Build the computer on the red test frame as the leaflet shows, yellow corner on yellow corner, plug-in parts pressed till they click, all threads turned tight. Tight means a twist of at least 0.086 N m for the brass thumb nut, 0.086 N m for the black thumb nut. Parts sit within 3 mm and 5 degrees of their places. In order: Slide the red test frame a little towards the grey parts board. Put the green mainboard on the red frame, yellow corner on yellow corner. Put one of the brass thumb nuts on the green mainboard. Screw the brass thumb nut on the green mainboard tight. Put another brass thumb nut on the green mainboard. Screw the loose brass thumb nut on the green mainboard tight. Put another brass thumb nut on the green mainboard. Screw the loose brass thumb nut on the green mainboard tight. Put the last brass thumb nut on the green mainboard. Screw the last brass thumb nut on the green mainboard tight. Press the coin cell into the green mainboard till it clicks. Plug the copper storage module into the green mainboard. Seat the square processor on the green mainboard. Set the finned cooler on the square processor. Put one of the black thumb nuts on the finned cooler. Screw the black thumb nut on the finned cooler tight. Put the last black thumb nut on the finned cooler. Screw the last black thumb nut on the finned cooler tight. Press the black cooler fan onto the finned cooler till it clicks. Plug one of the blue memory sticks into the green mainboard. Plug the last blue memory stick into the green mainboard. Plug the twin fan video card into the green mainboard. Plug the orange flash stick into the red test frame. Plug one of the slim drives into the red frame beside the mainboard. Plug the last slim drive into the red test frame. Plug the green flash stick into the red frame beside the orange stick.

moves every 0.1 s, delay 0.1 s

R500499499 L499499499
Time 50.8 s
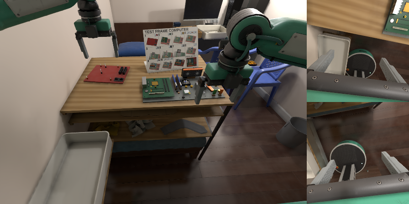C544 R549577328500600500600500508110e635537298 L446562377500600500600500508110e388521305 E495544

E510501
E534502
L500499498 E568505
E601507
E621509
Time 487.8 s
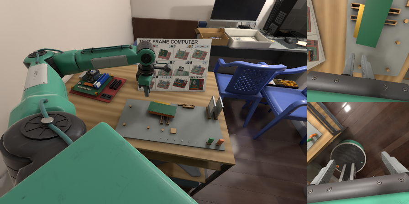C548 R606575264500600500577500436110e646534181 L491617368500600501479501402028e399569354 E540547

L537511481499503500540
L534515482499503500500
L524516486
L513514492
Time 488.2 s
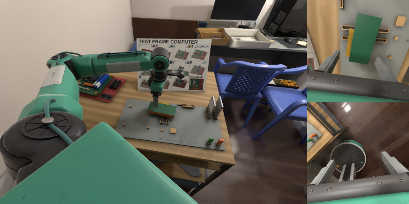C548 R606575264500600500577500436110e645534181 L506622361500600499475499403086e414576361 E540547

L505509496500501499500
hold
hold
hold
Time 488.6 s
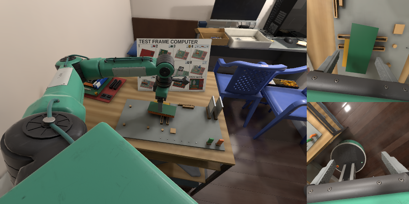C548 R606575264500600500577500436110e645534181 L509625359501600499474500404086e416578361 E540547

hold
L500501499
L501503499501500500500
L501505499
L500505499
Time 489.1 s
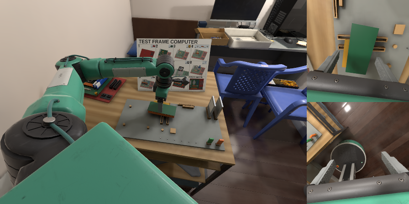C548 R606575264500600500577500436110e645534181 L509626359501600500474500404086e416578361 E540547

L500505500
L500505500
L500506499
L499506499
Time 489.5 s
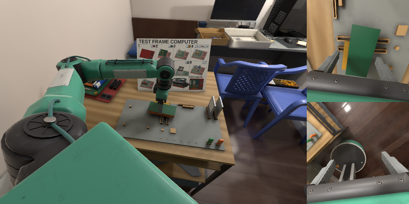C548 R606575264500600500577500436110e645534181 L509628360501600500474500404086e416579361 E540547

L499505499
L499504499
L500505499
L500505499
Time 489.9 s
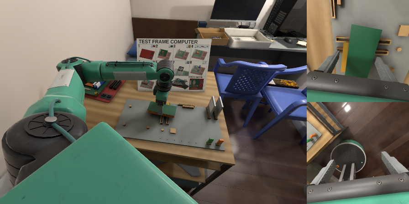C548 R606575264500600500577500436110e645534181 L509631360501600500474500404086e416580361 E540547

L500505499
L499505499
L499505499
L500504499
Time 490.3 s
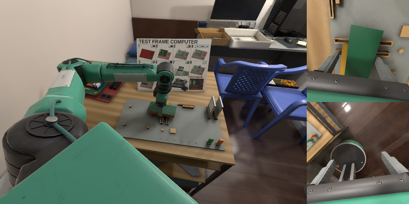C548 R606575264500600500577500436110e645534181 L509634360501600500474500404086e416581360 E540547

L500502499
L500501500
hold
hold
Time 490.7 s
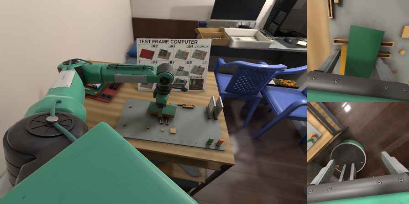C548 R606575264500600500577500436110e645534181 L509635360501600500474500404086e416581360 E540547

hold
L499499499500500501460
L499499499500500501460
L500499499500500500460
L500499499500499499490
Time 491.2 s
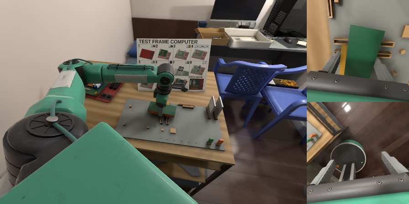C548 R606575264500600500577500436110e645534181 L509635360500600500474500404075e416581361 E540547

L500499499500500500490
L499499499500500500490
hold
hold
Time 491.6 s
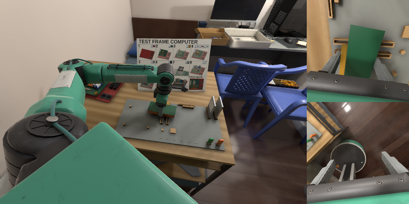C548 R606575264500600500577500436110e645534181 L509635360500600500474500403075e416581360 E540547

hold
hold
L500490499
L500478499e503492503
L503463497e506485506
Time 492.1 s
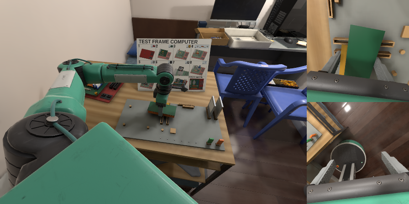C548 R606575264500600500577500436110e645534181 L509634359500600500474500403075e416581360 E540547

L506453493e512486507
L513446487500501500500e521487510
L519445483500502500500
R500500499 L525447478e538483514
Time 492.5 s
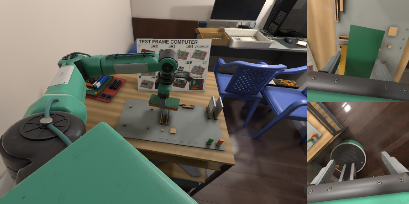C548 R606575264500600500577500436110e646534181 L512616357501600500474500403075e420575363 E540547

L529450474500502500500e540468514
L531453472500502500500e542457512
Re500499501 L532456470500502500500e543454509
L532462470500502500500e543454504
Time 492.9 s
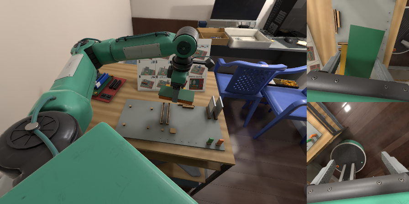C548 R606575264500600500577500436110e645534181 L523595347500600500471501404075e436563369 E540547

L530467472500502500500e542465501
L525476478500502500500e534480500
L517486484
L508494491
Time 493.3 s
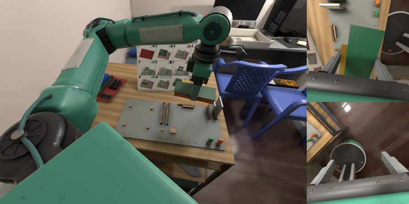C547 R606575264500600500577500436110e645534182 L536582336499600501468501405075e452548370 E540547

hold
hold
hold
hold
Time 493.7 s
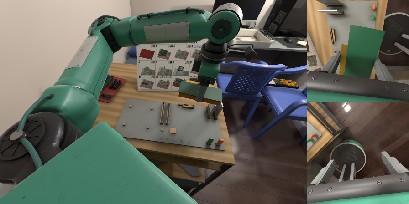C548 R606575264500600500577500436110e645534181 L538581334500600501468500405075e455547370 E540547

hold
R495500503496505502460
R491501507492510505460
R488502511488513507460
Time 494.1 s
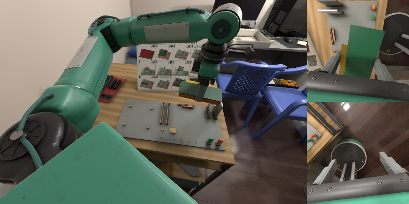C547 R605575265498600497574499432091e645534183 L538581334500600501468501405075e455547370 E540547

R486502512486515508460
R484502514484518509478
R482502515482520509500 L499498499
R480502517481521510500
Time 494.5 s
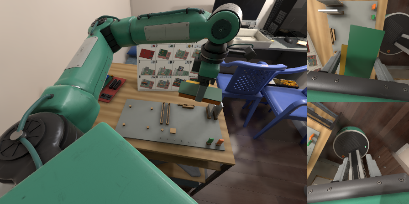C548 R598576271480595475553489416039e645532200 L538581334500600501468500405075e455547370 E540547

R479502519480523511500e495501537
R478502521479524512500e495504534
R477501522478526513500e495508533
R476500524477526513500e496513529
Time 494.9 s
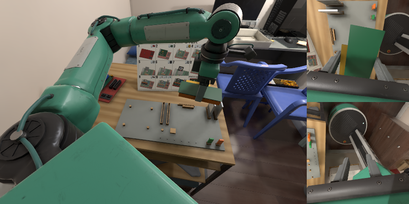C548 R591577279457582461530472409039e643532211 L538581334500600501468500405075e455547370 E540547

R476501525476527514500e496515527
R475500527476528514500
R476500528476528514500
R476500528476527514500
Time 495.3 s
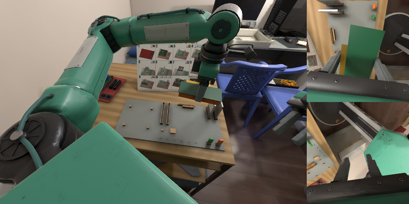C548 R581578290427556460503444417039e641538221 L538581334500600501468500405075e455547369 E540547

R477500529476528514500e500519509
R478500529477527513500e500515506
R480500529478526512500
R481501529479526512500
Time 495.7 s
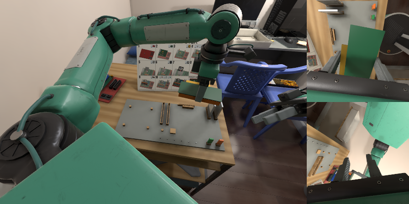C548 R572578303407528478489418444039e641545225 L538581334500600501468500405075e455547369 E540547

R482500528479525512500
R484501526481523511500
R485501524482522510500e502509496
R487501522484520510500
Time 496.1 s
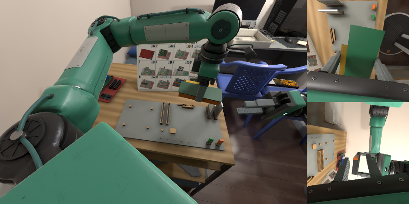C548 R565579315401509506490404475039e642551225 L538581334500600501468500405075e455547369 E540547

R489501519486517508500
R491501516488515507500
R492501513490512505500
R495500507494508503500
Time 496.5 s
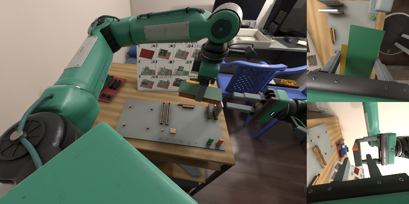C548 R560580323404501528498400497039e643554224 L538581334500600501468500405075e455547369 E540547

R498499501498503501500
hold
hold
R499499499
hold
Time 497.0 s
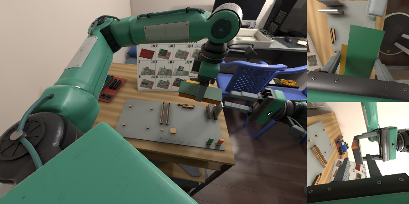C548 R560580325405500533500400500039e643555223 L538581334500600501468500405075e455547369 E540547

R498498499
R498498498
hold
hold
hold
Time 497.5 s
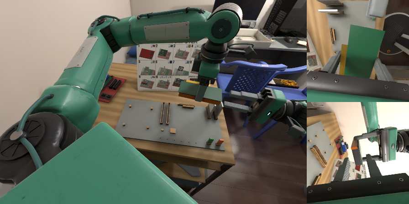C548 R559579324405500532500400500039e643555223 L538581334500600501468500405075e455547369 E540547

R498499500
R496499501
R495500501501500500500
R494500501
R494500502
